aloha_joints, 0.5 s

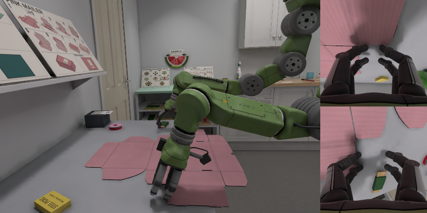R joints 7 10 39 53 32 -98 24, 649 -258 886, 34 0 -94, 94 -2 34, 55, tips 19 -36 146, 18 35 146, -18 35 146, -18 -35 146. L joints 6 15 18 74 35 -103 -65, 638 246 883, 36 -1 -93, 1 100 0, 24, tips 18 20 147, 18 -20 147, -18 -20 147, -18 20 147. Torso joints 764. Base. Camera 587 725 1215, 9 -97 -22, -100 -8 -4
[0.109, 0.256, 0.314, 1.291, 0.608, -1.795, -1.129, 0.19, 0.018, 0.020, 0.147, 0.018, -0.020, 0.147, -0.018, -0.020, 0.147, -0.018, 0.020, 0.147, 0.123, 0.171, 0.672, 0.924, 0.559, -1.704, 0.417, 0.44, 0.019, -0.036, 0.146, 0.018, 0.035, 0.146, -0.018, 0.035, 0.146, -0.018, -0.035, 0.146, 0.764, 0.000, 0.000, 0.000]

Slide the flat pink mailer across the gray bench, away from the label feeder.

[0.104, 0.245, 0.328, 1.294, 0.615, -1.840, -1.087, 0.19, 0.018, 0.020, 0.147, 0.018, -0.020, 0.147, -0.018, -0.020, 0.147, -0.018, 0.020, 0.147, 0.126, 0.169, 0.672, 0.925, 0.565, -1.704, 0.401, 0.47, 0.019, -0.040, 0.147, 0.018, 0.036, 0.146, -0.018, 0.036, 0.146, -0.018, -0.036, 0.146, 0.764, 0.000, 0.000, 0.000]
